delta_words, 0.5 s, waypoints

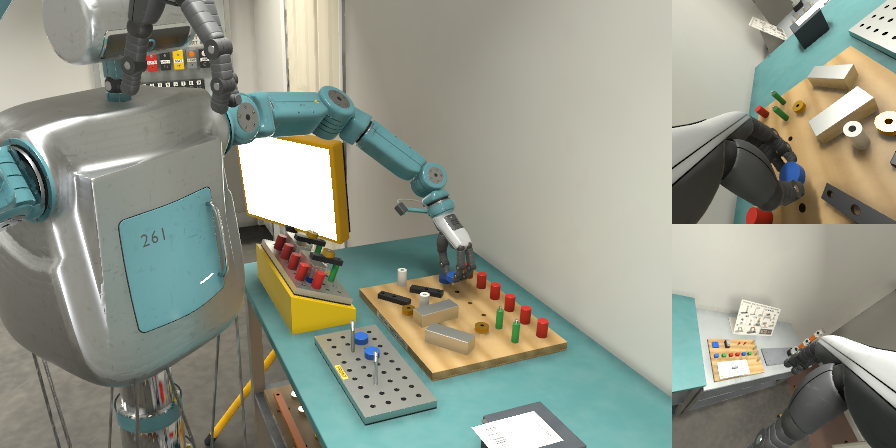R -142 106 598, 0 100 0, 84 0 -54, 96, tips 15 -12 123, 21 106 124, 4 106 125. L 258 684 1410, 0 100 1, -60 0 80, 21, tips 15 -28 124, 24 -64 125, 5 -65 125. Base. Camera 767, -1 37 93, 100 2 0

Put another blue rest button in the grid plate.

R near 1 L left 101 up 4 near 167 tipnear 1 cw 10 close 15t502475491i498513496m500512495 B500500500
